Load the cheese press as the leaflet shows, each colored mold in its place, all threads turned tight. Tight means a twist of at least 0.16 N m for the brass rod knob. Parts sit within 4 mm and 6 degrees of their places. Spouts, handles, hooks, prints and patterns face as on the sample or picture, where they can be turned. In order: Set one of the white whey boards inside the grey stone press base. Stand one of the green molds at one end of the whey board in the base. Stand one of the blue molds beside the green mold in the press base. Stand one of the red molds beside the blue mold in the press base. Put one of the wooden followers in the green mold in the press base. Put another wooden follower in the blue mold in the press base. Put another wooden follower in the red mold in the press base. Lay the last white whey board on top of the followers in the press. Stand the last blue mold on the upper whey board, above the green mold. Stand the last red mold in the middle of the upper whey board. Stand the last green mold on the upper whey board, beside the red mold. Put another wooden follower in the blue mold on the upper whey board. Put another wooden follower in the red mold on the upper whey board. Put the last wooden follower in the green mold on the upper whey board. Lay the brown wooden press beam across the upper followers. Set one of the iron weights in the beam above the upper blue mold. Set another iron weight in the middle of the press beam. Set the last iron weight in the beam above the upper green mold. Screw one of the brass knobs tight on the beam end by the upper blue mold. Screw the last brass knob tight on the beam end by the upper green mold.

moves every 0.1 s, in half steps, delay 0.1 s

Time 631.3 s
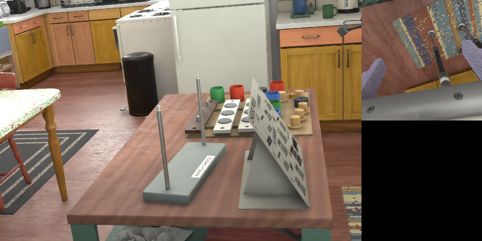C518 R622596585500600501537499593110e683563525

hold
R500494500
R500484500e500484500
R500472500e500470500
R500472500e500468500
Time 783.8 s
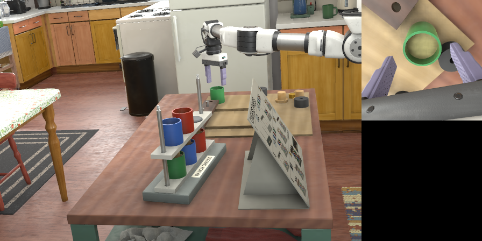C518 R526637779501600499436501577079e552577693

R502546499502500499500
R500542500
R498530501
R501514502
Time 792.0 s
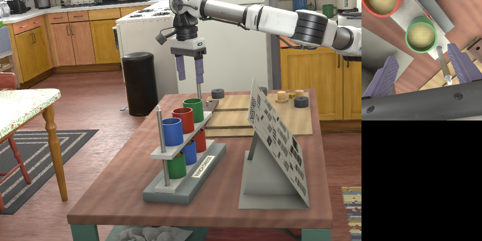C518 R499591629501600501436500577072e578554592

R541498590
R550516609
R555526618
R556534622
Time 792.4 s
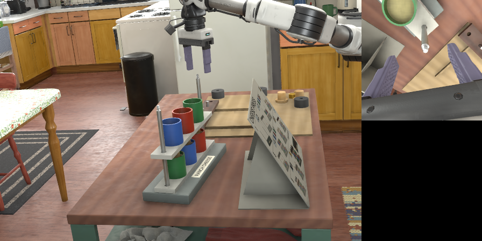C518 R507589645501600501436500577072e578551594

R555538620
R555542620
R555544620
R555546620
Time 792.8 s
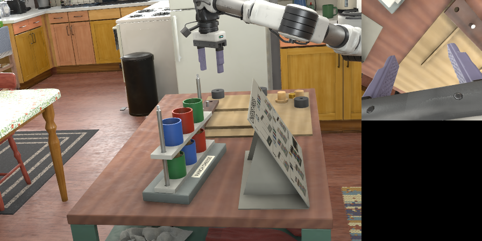C518 R519597669501600500436500577072e573551599

R555546618e457496557
R555546618
R555546618
R555546618
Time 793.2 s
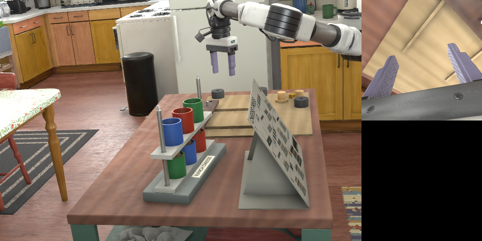C518 R530606693501600500436501577072e564551610

R555546618
R555546618
R555546618
R555546618
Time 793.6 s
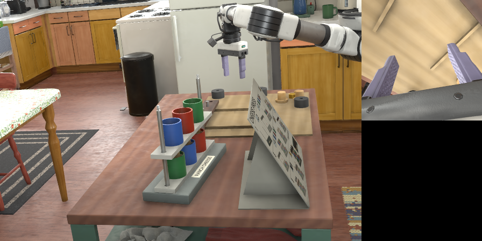C518 R541615716502600500436501577072e554552628

R555546618
R555546618
R555548618
R552548614
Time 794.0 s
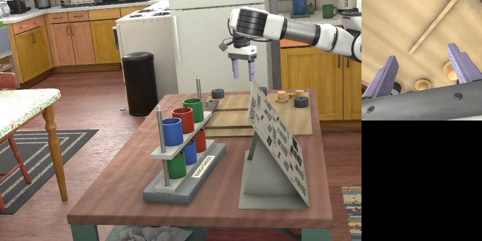C518 R552625740502600500436501577072e549556651

R550548609
R544544592
R534538572
R521530548
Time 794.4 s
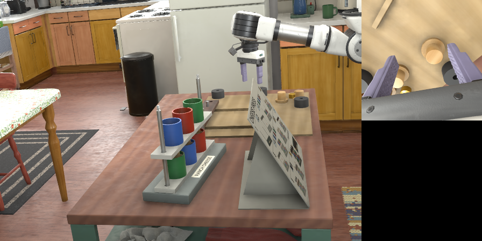C518 R563635761502600499436502577072e548562673

R512522528
R505512511
hold
R500500500
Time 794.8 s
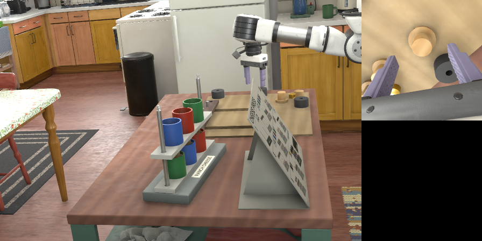C518 R566639768502600500436501577072e550565681

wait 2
R500506500500500500479
R500514500
R500530500
R500540500
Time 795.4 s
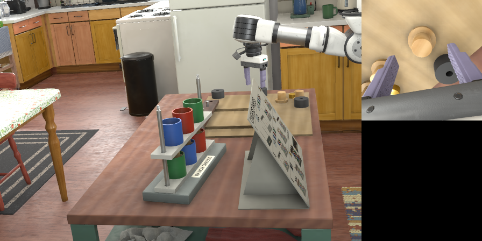C518 R566641768502600500436501577072e549565681

R500542500
R500536500
R500528500
R500518500
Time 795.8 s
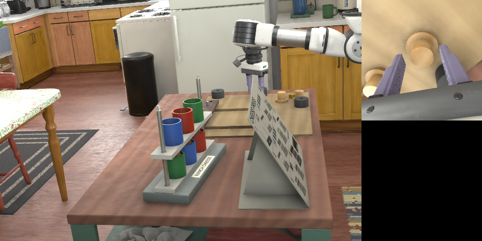C518 R566648768502600500436501577051e549569682

R500510500
R500504500
hold
hold
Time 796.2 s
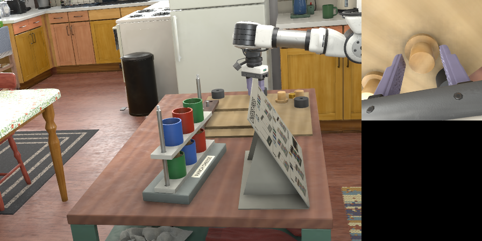C518 R566651768502600500436501577051e549571682

hold
R500500500498500501479
hold
hold
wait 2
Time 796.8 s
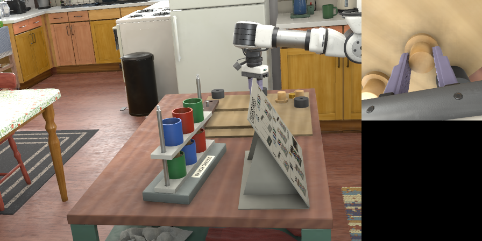C518 R566651768502600499436502577032e549571683

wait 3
R500498500
R500488500
R499476498
R498454486
R495438468
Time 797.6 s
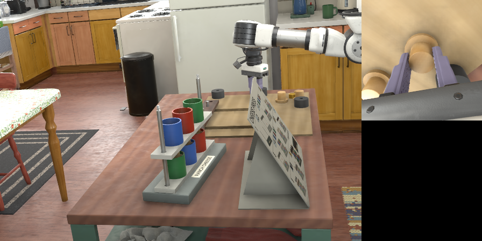C518 R566649768502600499436502577032e549569682

R490428439
R486430409
R482436387500498500500
R481444377
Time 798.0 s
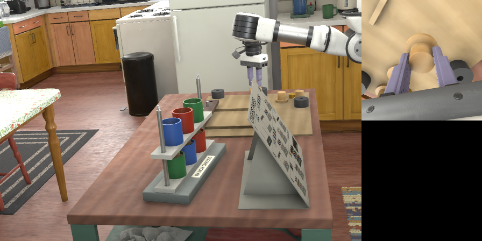C518 R564636757501600499436501577032e548561670

R479452371500498500500
R479458369499496498500
R478462367
R478464367498496499500e535502362
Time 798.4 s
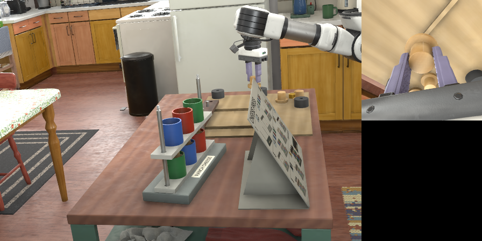C518 R560625732501600501435500576032e550554643

R476466366498496501500e541522362
R474466366499494498500e553524367
R470466365
R466466368498496499500
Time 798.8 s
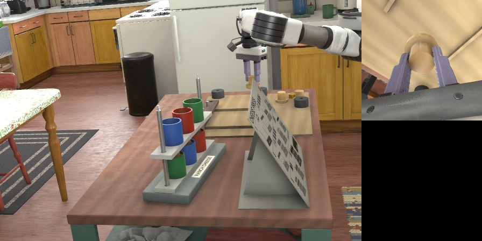C518 R555618706501600501432500574032e559556615

R461466370498496501500
R455466371500494500500
R451466372e583496424
R448466375498496499500e576492438
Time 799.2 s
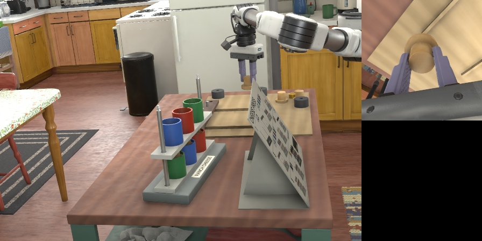C518 R548611680501600501430500572032e575558594

R444464378498496501500e565498451
R440464379500494500500e555506460
R435464381
R431466384498496501500
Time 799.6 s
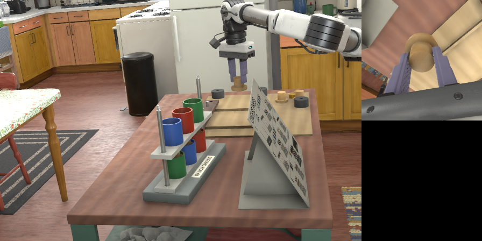C518 R537604655501600501428500569032e588557583

R426466387498496501500
R423466390498494501500
R419466393
R415466394500496500500
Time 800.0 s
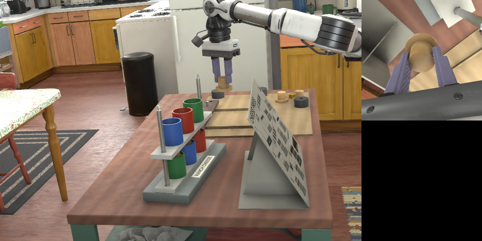C518 R522597632501600501426500567032e592558580

R413470395
R412472396498498501500
R412478396499498502500
R412486397
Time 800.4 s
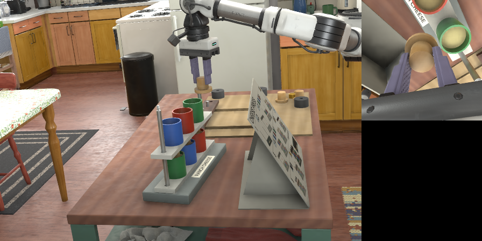C518 R505591611502600502425500566032e587557584

R415500401
R421514407
R437534428
R453548450
